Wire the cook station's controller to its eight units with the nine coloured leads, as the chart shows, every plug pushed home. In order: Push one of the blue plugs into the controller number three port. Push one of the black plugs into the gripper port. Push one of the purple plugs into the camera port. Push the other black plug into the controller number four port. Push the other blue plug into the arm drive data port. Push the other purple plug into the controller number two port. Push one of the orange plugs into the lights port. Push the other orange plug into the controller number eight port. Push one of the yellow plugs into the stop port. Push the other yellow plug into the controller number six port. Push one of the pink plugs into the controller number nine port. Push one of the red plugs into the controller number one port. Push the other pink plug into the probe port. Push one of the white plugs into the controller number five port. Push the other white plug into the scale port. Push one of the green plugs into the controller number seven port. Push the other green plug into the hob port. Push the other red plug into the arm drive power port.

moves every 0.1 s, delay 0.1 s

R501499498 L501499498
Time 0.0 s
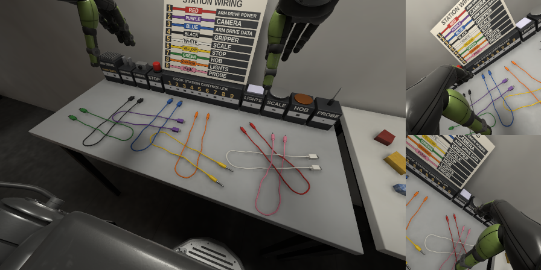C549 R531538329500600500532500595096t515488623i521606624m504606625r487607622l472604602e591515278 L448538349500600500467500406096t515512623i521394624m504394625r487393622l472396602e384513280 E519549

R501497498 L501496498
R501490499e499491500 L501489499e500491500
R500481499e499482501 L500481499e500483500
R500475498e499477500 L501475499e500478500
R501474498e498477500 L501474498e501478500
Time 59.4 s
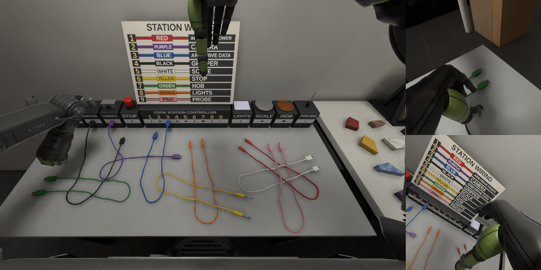C551 R499538334500600500500500600096t515488623i521606624m504606625r487607622l472604602e572514306 L365630326459591507517501598016t515475624i515432625m506457574r490460566l478461559e378562279 E500551

L489516479500487500500
L495508489
L499502496500499500500
L501499499
hold
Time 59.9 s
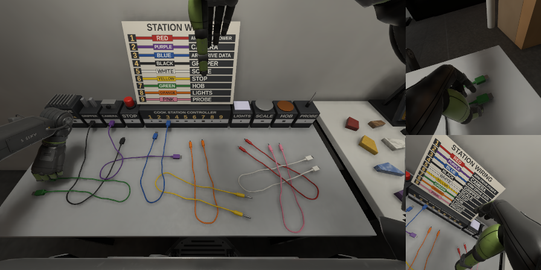C551 R499537334500600500500500600096t515488623i521606624m504606625r487607622l472604602e572514306 L359638317458591498495500600016t515475624i515432625m506457574r490460566l478461559e376565276 E500551

L501499499
L499501497
L497504495
L495507494
L496509494501499500500
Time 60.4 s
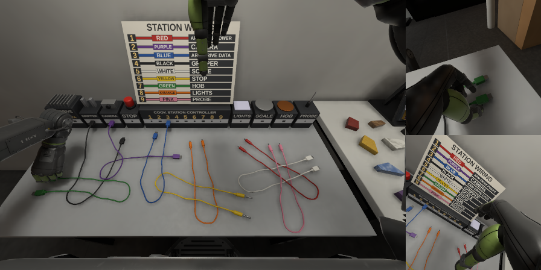C551 R499538334500600500500500600096t515488623i521606624m504606625r487607622l472604602e572514306 L358639316458591497496501600016t515475624i515432625m506457574r490460566l478461559e376565276 E500551

L498510496
L500510498
L501508499
L501504499
L501501499
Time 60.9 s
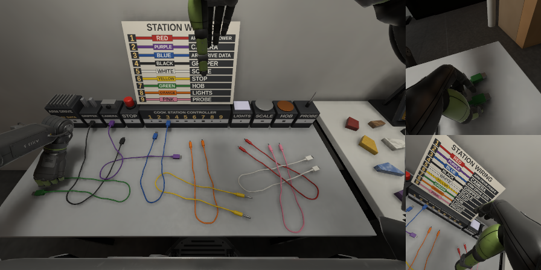C551 R499538334500600500500500600096t515488623i521606624m504606625r487607622l472604602e572514306 L357645315458591498495500600016t515475624i515432625m506457574r490460566l478461559e377567276 E500551

hold
Li500500501
Lt500499500
Lt500495500i500504500
L500498499t500495500i500505500
L500497499t500495500i500506500
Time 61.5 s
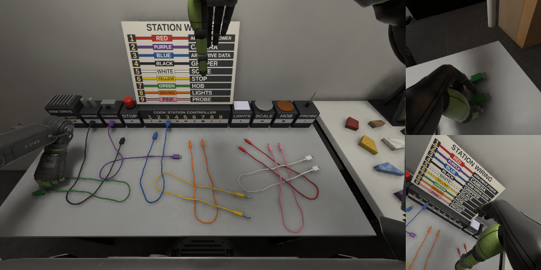C551 R499538334500600500500500600096t515488623i521606624m504606625r487607622l472604602e572514306 L356645315458591497495500600013t515473624i515433626m506457574r490460566l478461559e377568276 E500551

Lt500495500i500505500
L501497499t500496500i500506500
Lt500499500i500502500
L502497499t501492498i502509497m500500499r500500499
L501496499t502484494i503516493m500500497r500500497l501499498
